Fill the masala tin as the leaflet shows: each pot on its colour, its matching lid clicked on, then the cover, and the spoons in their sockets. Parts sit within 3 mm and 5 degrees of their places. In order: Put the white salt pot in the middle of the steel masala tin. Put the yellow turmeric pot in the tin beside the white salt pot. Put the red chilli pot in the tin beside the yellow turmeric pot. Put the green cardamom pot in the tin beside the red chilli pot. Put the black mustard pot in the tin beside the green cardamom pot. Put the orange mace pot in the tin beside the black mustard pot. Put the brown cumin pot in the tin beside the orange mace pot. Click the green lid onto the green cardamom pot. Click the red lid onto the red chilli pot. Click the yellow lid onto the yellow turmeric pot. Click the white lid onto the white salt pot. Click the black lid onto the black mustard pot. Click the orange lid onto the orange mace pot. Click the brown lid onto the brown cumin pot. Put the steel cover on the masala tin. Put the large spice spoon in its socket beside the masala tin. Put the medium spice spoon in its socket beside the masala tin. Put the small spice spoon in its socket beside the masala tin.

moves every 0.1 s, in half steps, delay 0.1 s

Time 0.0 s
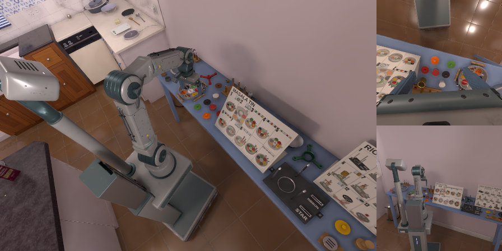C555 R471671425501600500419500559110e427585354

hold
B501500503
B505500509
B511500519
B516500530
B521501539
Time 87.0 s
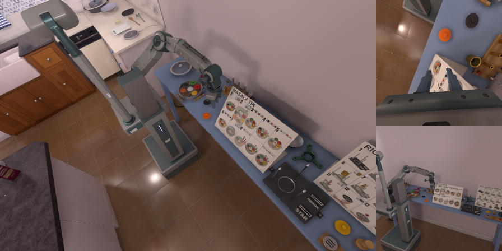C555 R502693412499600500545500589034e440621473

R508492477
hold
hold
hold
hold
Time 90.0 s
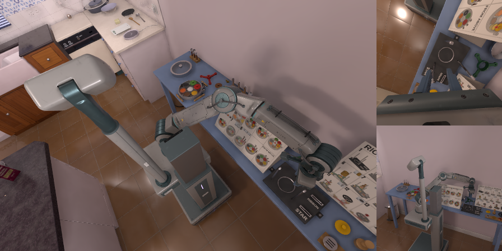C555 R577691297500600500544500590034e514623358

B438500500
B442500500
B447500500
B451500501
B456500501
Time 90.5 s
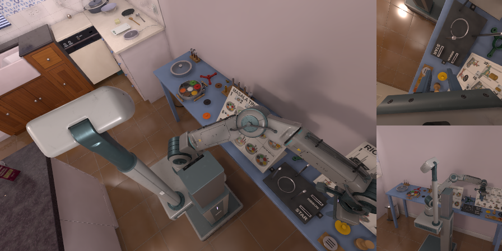C555 R595691270500600500544500590034e532623331

B461500500
B467500500
B473500500
B479500500
B485500500
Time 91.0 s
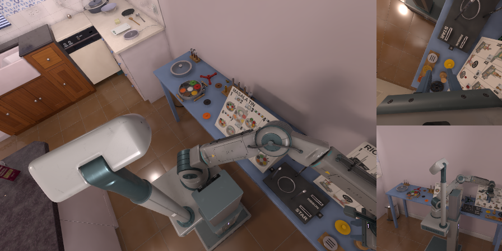C555 R606691253500600500543500590034e543623314

B491500500
hold
hold
R504514505
R512532507
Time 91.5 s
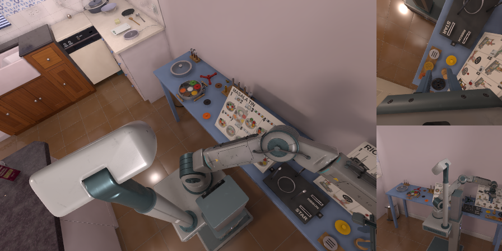C555 R608690250500600500543500590034e545623311

R521554511499500502500
R526568514
R529578518
R532584517
R533588520
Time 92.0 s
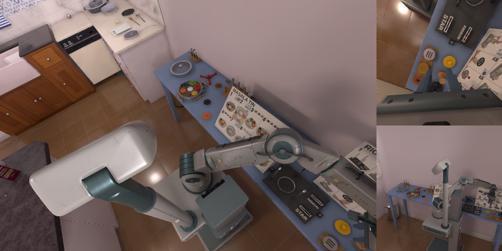C555 R614705253499600500543500590034e550631311

R532588517
R531580519
R526570516
R520554513
R514538508
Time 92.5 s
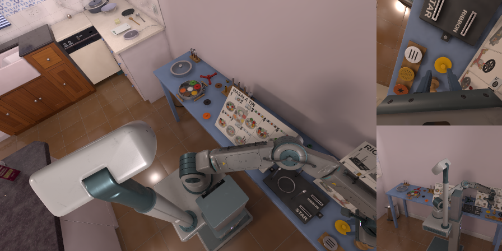C555 R622727258499600500543500590034e557645311

R507518504
hold
hold
R500500500
hold
R500510500500500500496e503510506
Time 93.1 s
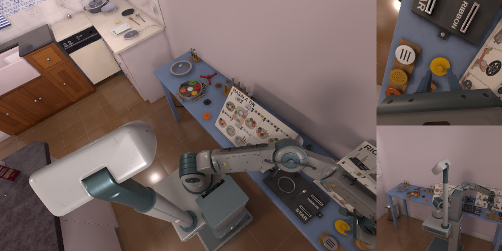C555 R624732259500600500543500590034e558648310

R502526501
R501538503
R502538501
R500526500
R502512501
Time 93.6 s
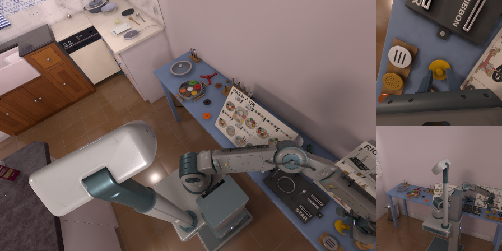C555 R625739259500600500543500590030e559652311

hold
hold
R497500501500500500476
hold
R500498500
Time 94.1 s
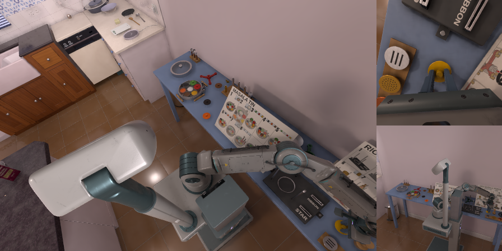C555 R625741259500600500543500590015e560653311

hold
hold
hold
R498480504
R493458510
R481436526500498500500
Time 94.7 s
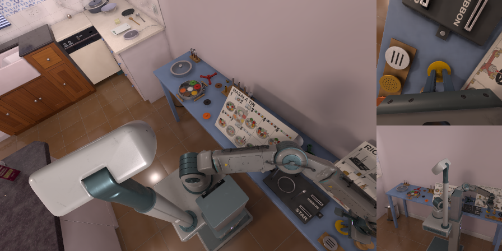C555 R625740259500600500543500590014e559652311

R469426545500494500500
R460420558500492500500
R454422566499494502500
R453424568499494502500
R452424569499492502500e446430562
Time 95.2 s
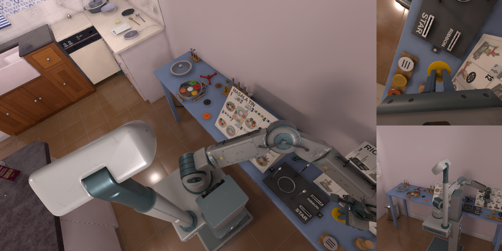C555 R616720271501600500539500592014e551633324

R450424568502492501500e442434558
R450424568502492501500e437436550
R452424569499492502500e432436543
R451426571499492502500e427440538
R448430572499492502500e424444536
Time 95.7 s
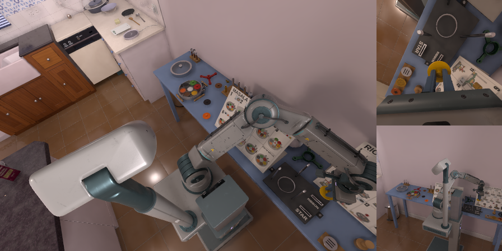C555 R603700290501600500532500595014e534614338

R446436576501492503500
R443448581501492503500
R440460586500490500500
R437466589500490500500
R436470590499490502500
